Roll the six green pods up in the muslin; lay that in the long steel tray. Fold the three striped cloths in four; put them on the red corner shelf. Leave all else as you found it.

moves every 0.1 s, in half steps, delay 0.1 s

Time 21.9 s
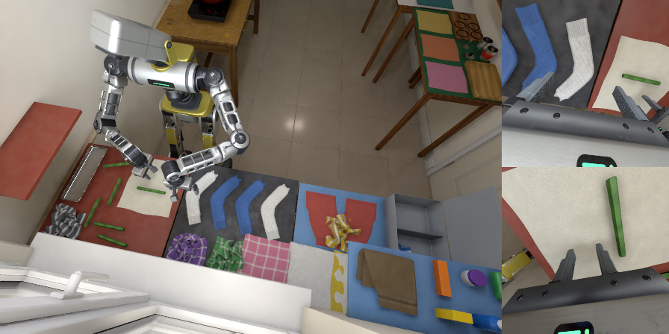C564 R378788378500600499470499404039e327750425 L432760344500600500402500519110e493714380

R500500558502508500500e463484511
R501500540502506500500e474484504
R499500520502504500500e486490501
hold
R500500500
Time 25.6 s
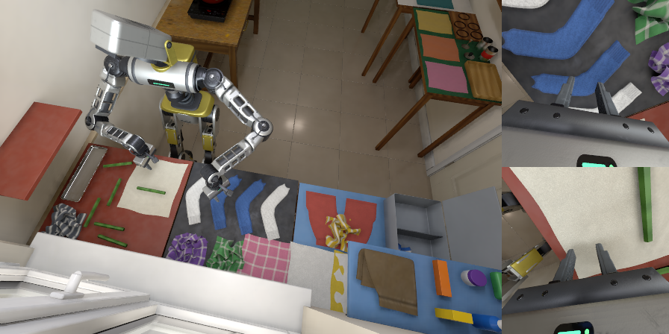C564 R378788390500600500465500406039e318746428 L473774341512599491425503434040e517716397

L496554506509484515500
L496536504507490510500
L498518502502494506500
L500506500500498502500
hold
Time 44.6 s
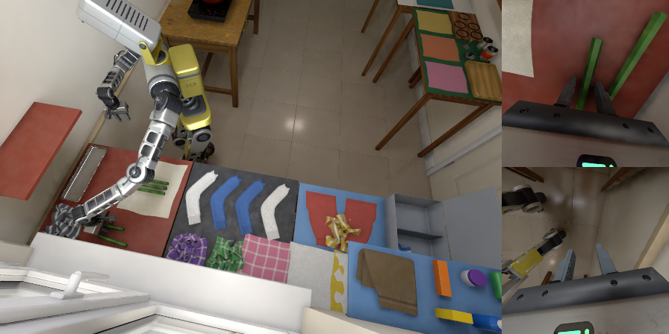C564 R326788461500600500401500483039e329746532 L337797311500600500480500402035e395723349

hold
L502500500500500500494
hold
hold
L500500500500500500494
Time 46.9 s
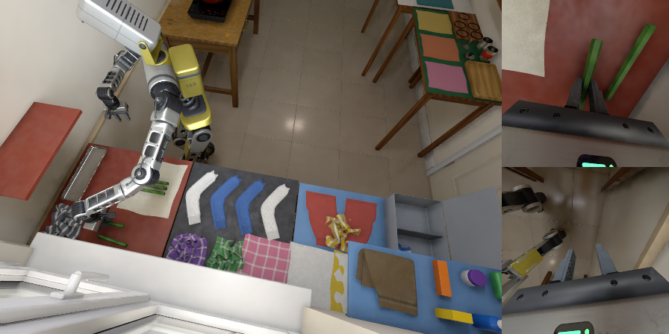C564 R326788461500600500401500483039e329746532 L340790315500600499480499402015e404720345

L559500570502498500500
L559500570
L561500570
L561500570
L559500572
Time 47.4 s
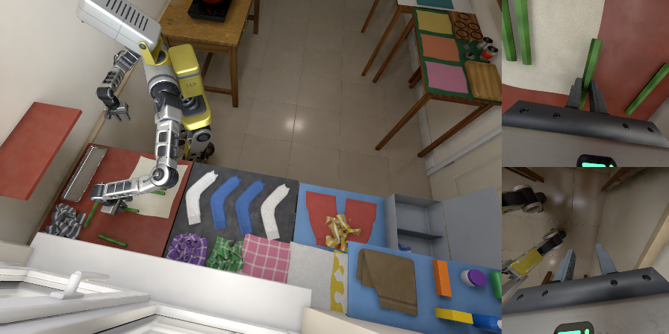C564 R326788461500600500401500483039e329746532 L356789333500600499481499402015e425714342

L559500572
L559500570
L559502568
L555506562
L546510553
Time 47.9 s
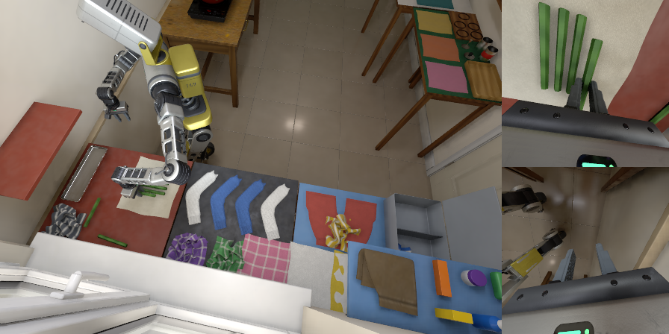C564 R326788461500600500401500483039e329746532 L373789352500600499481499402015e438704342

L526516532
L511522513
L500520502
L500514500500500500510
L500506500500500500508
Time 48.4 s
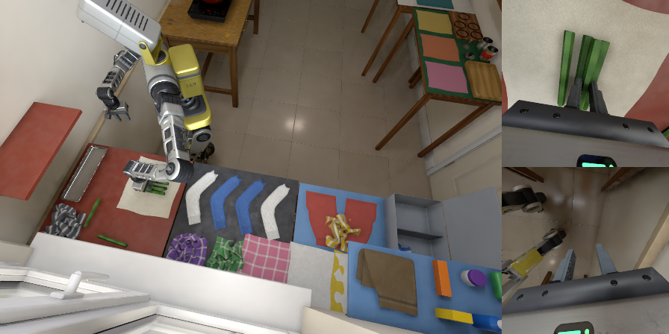C564 R326788461500600500401500483039e329746532 L379793360500600500481500402015e440703342

hold
hold
hold
hold
hold
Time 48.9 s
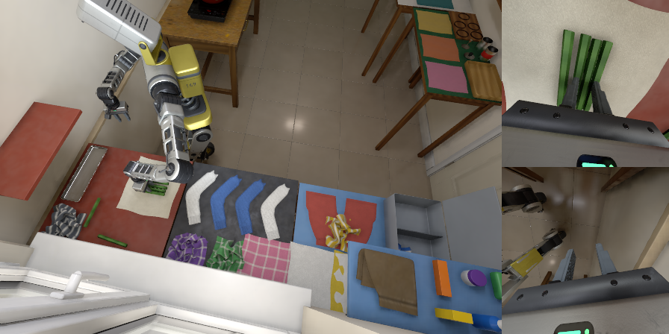C564 R326788461500600500401500483039e329746532 L379794360500600500481500402023e440704342

hold
L500488500
L498476494
L486474471496502500500
L470482446494504502503
L461494429492504503500
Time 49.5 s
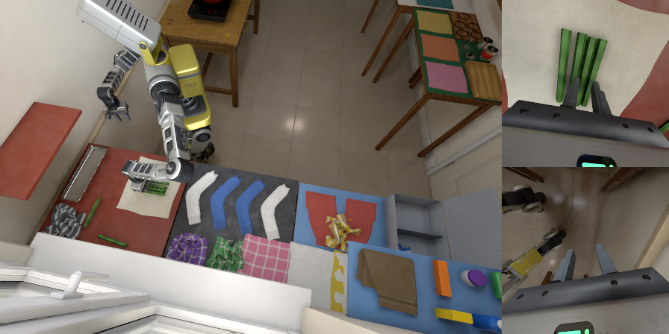C564 R326788461500600500401500483039e329746532 L378790357500600499481499402023e440702343

L458500421490504503500
L458502417490504503500
L456502415490504503500
L454504417490504503500
L456504417490504503500
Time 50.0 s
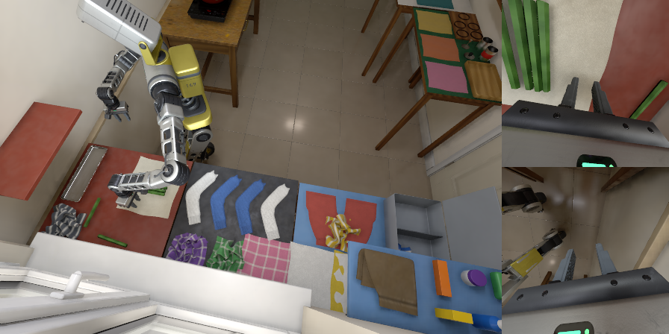C564 R326788461500600500401500483039e329746532 L366789335498600491477490403026e435707342

L456502417490506503500e460522499
L456502417490506503503e454520499
L456502415488504503500
L456504415488504503500
L454502417488504503500
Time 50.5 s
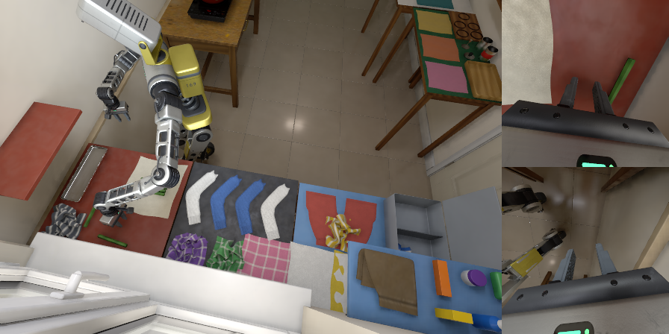C564 R326788461500600500401500483039e329746532 L354790312495598482473482406029e423714342

L458504421490504503500
L472512444498504500500
L484520471506502498500
L493524488508500497500
L498522496510500497500
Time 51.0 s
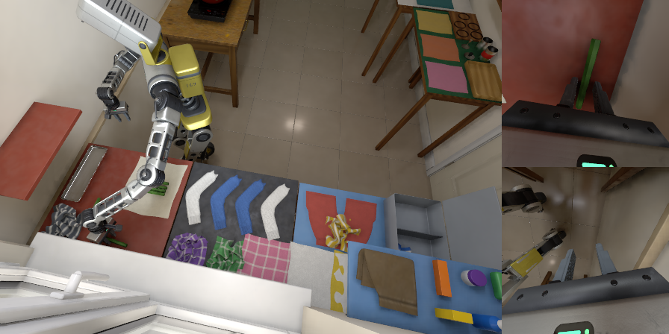C564 R326788461500600500401500483039e329746532 L345793295494598480470479407029e406720345

L500518498508500497500
L500512500506500500500
L500506502
L500502500
L500502500500500498494
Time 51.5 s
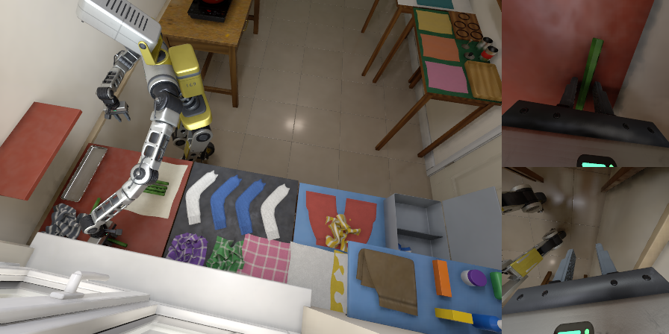C564 R326788461500600500401500483039e329746532 L345797295495599487470486406029e400723347

hold
L500500500500500500494
hold
L500500500500500500494
hold
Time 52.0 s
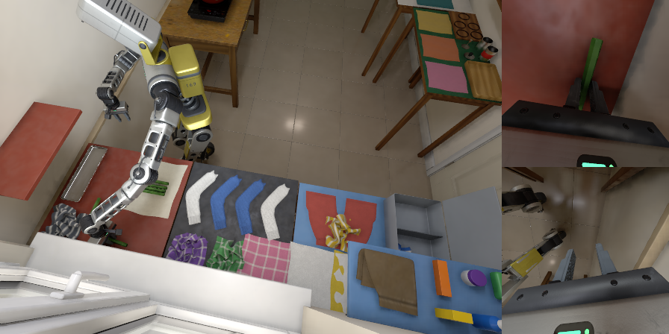C564 R326788461500600500401500483039e329746532 L345797295496599487470486406017e400723347

hold
hold
L503494510500500500495
L507488520500500500504
L514482531
L519480545
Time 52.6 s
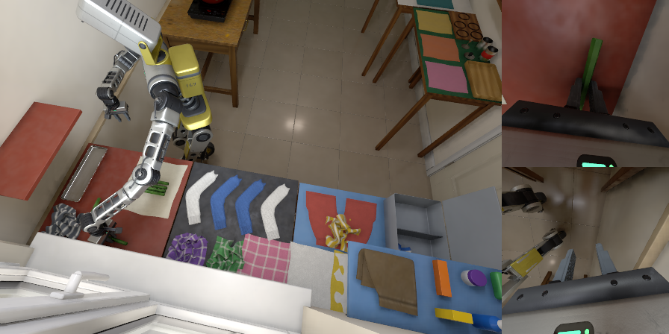C564 R326788461500600500401500483039e329746532 L346796297496599487469486406015e403722346

L530484560500498500500
L539488571500494500500
L544490575502494500500
L544490577502494500500
L544490577502494500500
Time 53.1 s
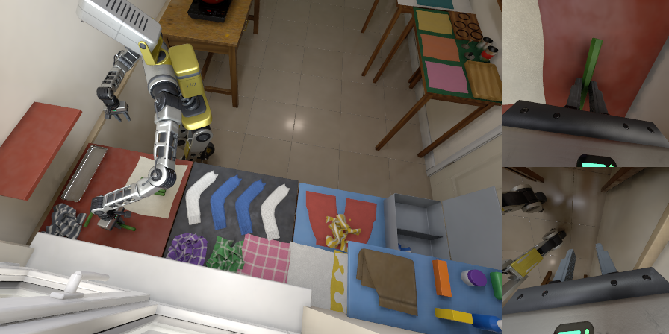C564 R326788461500600500401500483039e329746532 L354792314496599486472485405015e422716342

L544490575502494500500
L544490575502494500500
L544490577502496500500
L544490575502496500500
L544492575500494500500
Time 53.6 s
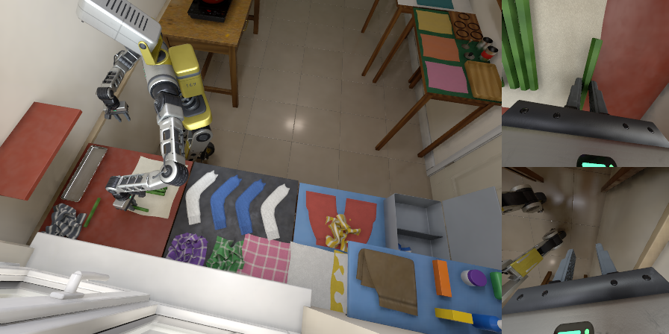C564 R326788461500600500401500483039e329746532 L366789335497599486477486404015e435707342

L542492575500494498500
L540492575502496498500
L533498572502498500500
L523504568
L517510561
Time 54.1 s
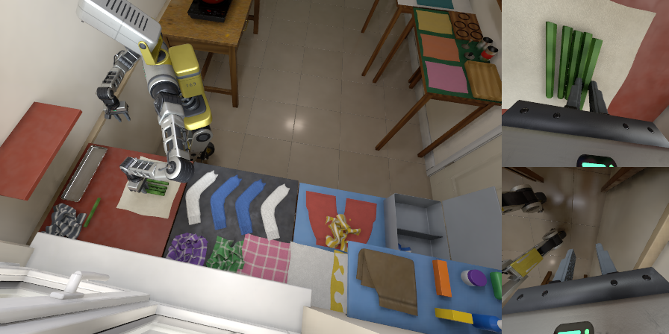C564 R326788461500600500401500483039e329746532 L377787356497599486481486403015e441701343

L514514551
L508520531
L503522512
L500518502
L500514498500498500510
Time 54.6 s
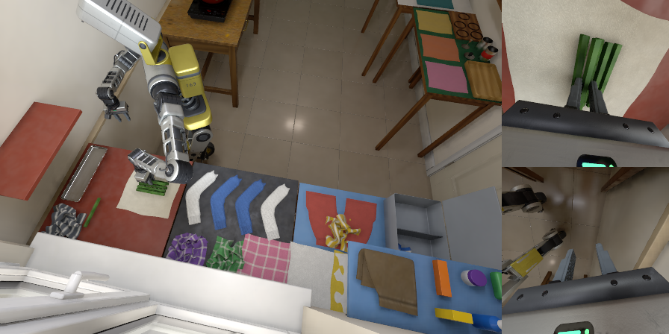C564 R326788461500600500401500483039e329746532 L380791367497599487481486403015e439706342

L500508500500500500508
L500502500
L500500500500500500500
hold
hold
L500486500
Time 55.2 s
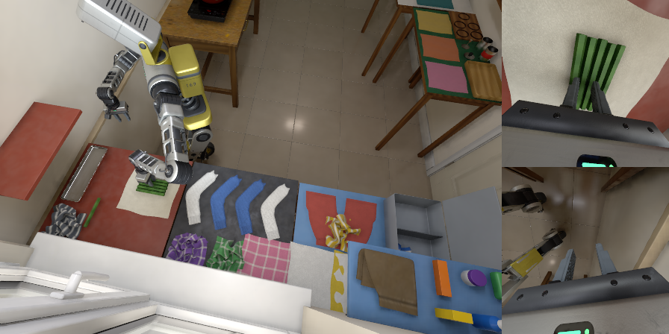C564 R326788461500600500401500483039e329746532 L381793367497599487481486403023e438707342

L496474498500502500500
L483476489498512498500
L468484480498522496500
L456492475498528494500
L450498474495532492503
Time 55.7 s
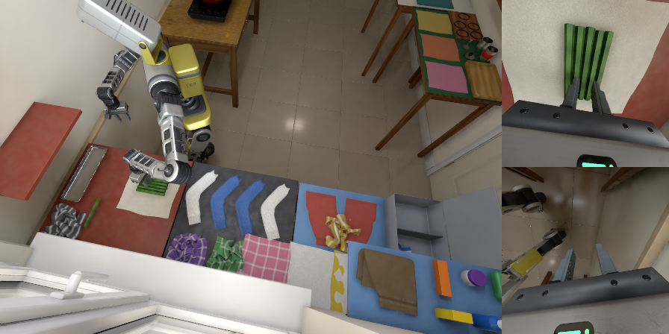C564 R326788461500600500401500483039e329746532 L376788364498599486470486406023e437706342

L448500472496534494500
L450500472498532494500
L450500472498532494500
L448500472496534494500e462514499
L450502472496534494500e460514501
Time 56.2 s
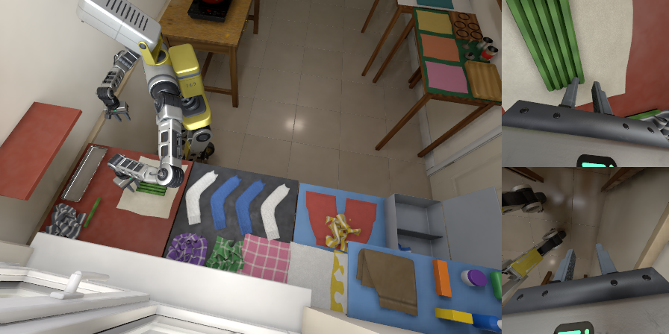C564 R326788461500600500401500483039e329746532 L361788356499599483441486420026e428714342

L450500472496534494500
L450500472496534494500
L448500472496532494500
L450502472498532494500
L450502472498534494503
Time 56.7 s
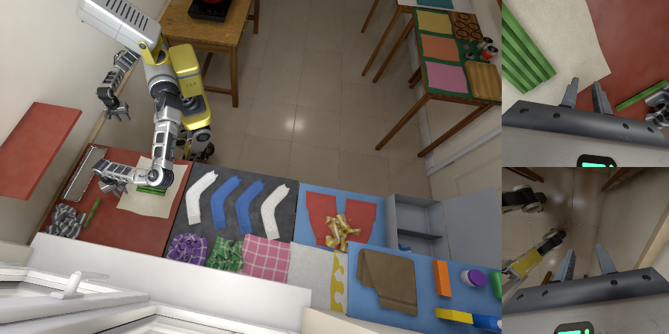C564 R326788461500600500401500483039e329746532 L347788348499598480418488444026e417718343

L448500472496534494500
L448500472496534494500
L450500472496534494500
L450500472496532496500
L448500472496532496500
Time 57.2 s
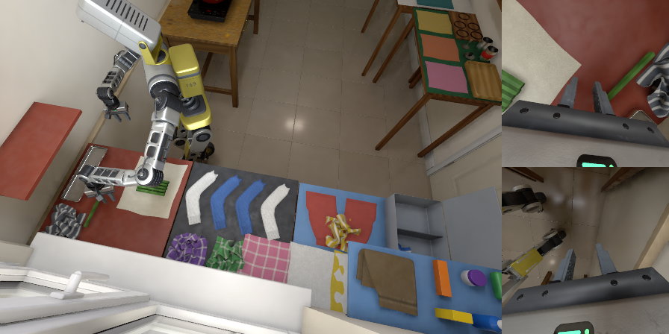C564 R326788461500600500401500483039e329746532 L333789340498597477404492473029e406721345

L448500472496534494500
L448500472496534494500
L450500472498534494500
L452502471498534494500
L454504475496532494500
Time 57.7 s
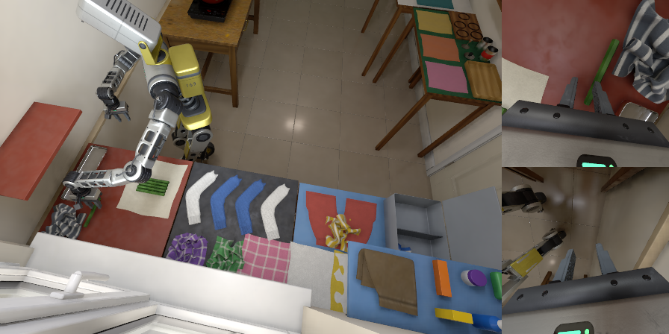C564 R326788461500600500401500483039e329746532 L319789332496597476400497505029e393722350

L465512483496522496500
L479522490498510498500
L492528495500504500500
L498530500
L502524502
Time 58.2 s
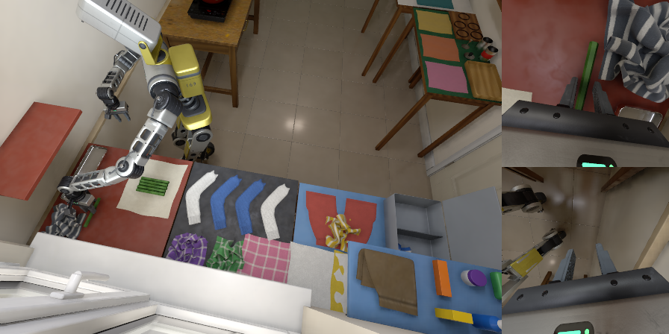C564 R326788461500600500401500483039e329746532 L312794329495597475402500520029e384723355

L502516500
L500508500
hold
hold
L500500500498500500494
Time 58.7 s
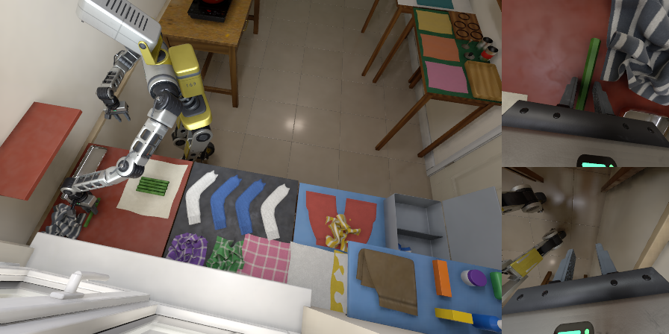C564 R326788461500600500401500483039e329746532 L312797329495597475402500520029e383725356

hold
L500500498500500500494
hold
L500498500500500500494
hold
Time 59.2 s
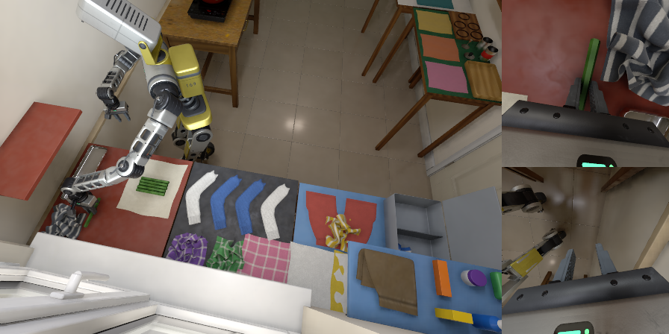C564 R326788461500600500401500483039e329746532 L312797329495597474402500520016e383725356

hold
L500500500
L500500500500500500495
L500500500500500500504
hold
L500498500
L504490504500498500500
L510478505500496500500
L519468509500492500500
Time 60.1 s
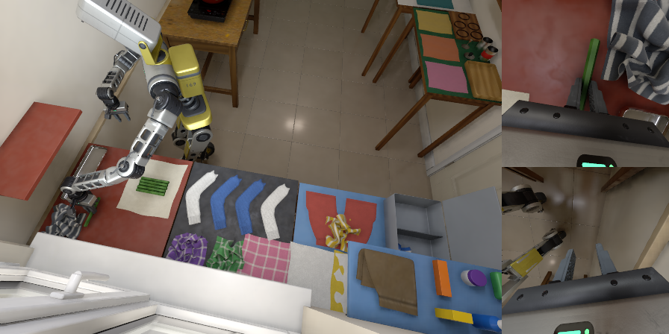C564 R326788461500600500401500483039e329746532 L313796329495596474402500519015e384724355

L527464514500488500500
L536474519500480500500
L544488521502472500500
L548496523502466500500
L550498524500466500500
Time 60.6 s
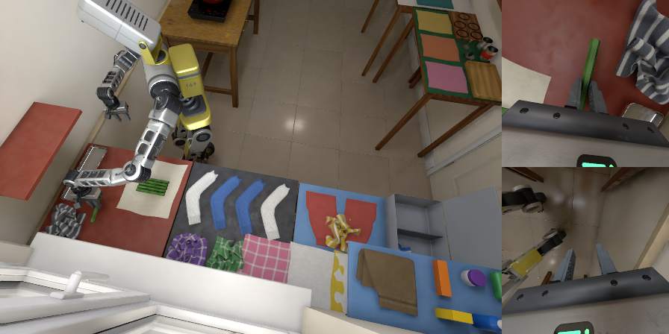C564 R326788461500600500401500483039e329746532 L322789334500597474400500500015e392722350

L552500524500466498500
L550500524502466498500
L550500524502466500500
L550500524500466500500
L550500524500466500500
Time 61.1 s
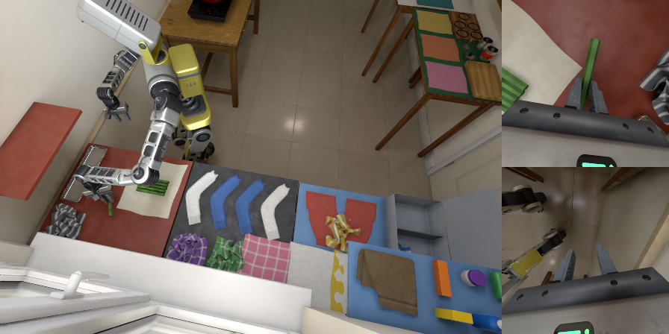C564 R326788461500600500401500483039e329746532 L336789341508597475405500467015e401722346

L550498524500466500500
L550500526502466498500
L550500526502466498500
L550500524500466500500
L550498524500466500500
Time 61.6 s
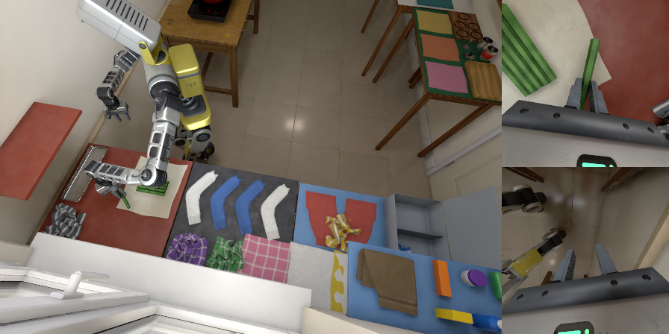C564 R326788461500600500401500483039e329746532 L350789348516597480421500439015e410721344

L550498526500466500500
L548500527500466500500
L548500527500466500500
L550500526502466498500
L548498527502466500500
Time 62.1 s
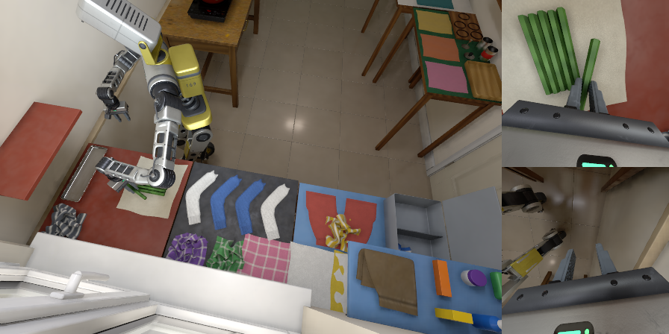C564 R326788461500600500401500483039e329746532 L364788355521597485445500416015e419719343

L548498525500466500500
L550500524500466500500
L548500525500468500500
L538506521500472498500
L527512516502480498500
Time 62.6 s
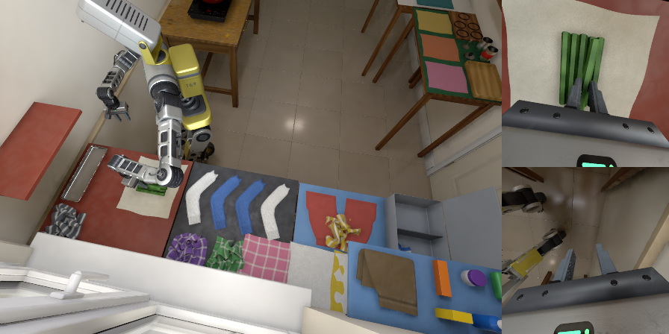C564 R326788461500600500401500483039e329746532 L377788362525597493474499403015e428714342

L515516509502490500500
L506518504500496500500
L500516500
L500512500500500500510
L500506500
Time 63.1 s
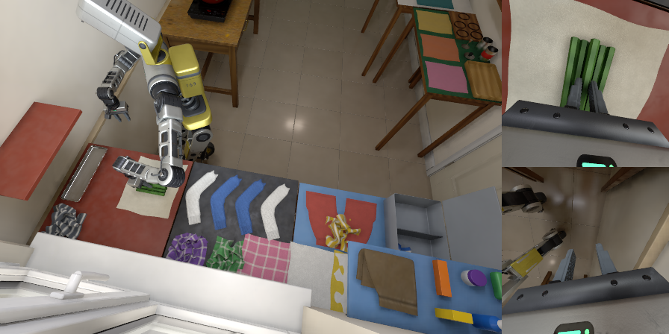C564 R326788461500600500401500483039e329746532 L380792364526597495482500402015e429714342

hold
hold
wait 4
L498490500
L494478500500500500503
L490466501500500502500
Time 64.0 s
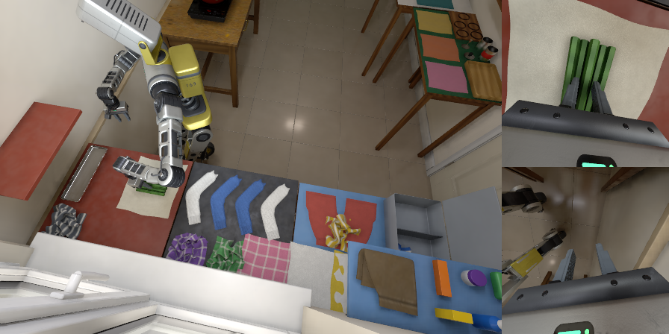C564 R326788461500600500401500483039e329746532 L380792364526597495481500402025e429714342

L486456497500498504500
L479446490501496512500
L471438484504492522497
L466436480504492526500
L466438478504492526500
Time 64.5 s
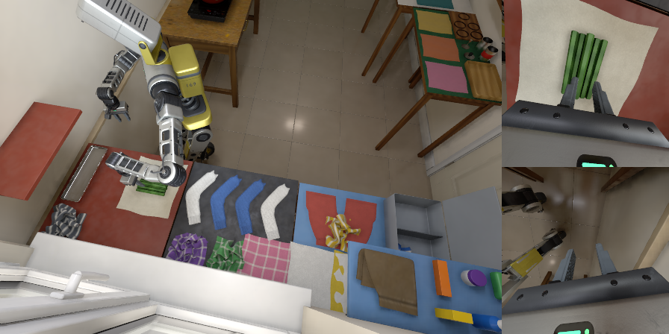C564 R326788461500600500401500483039e329746532 L375779362516599497485500401025e433708341

L473450484503492520500
L481466489503494514500
L491484493
L498496498
hold
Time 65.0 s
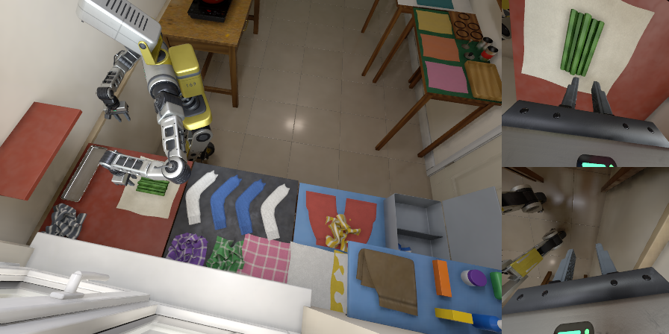C564 R326788461500600500401500483039e329746532 L369767358500600500490500400025e438701342

hold
hold
B500500505
B500500514
B500500524
L502500498 B500500533
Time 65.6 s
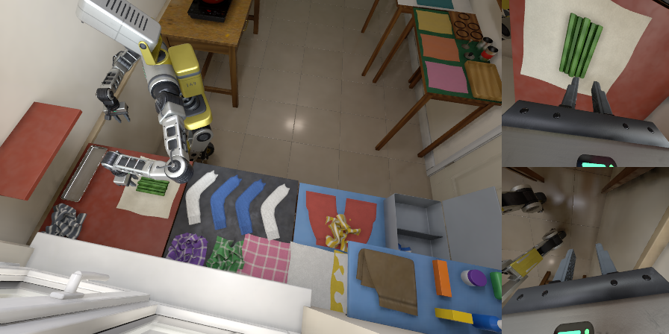C564 R326788459500600500402500480039e328746531 L372767357500600500493500400025e440702342

B500500541
R500500498 B500500549
L502500500 B500500557
B500500563
B500500568
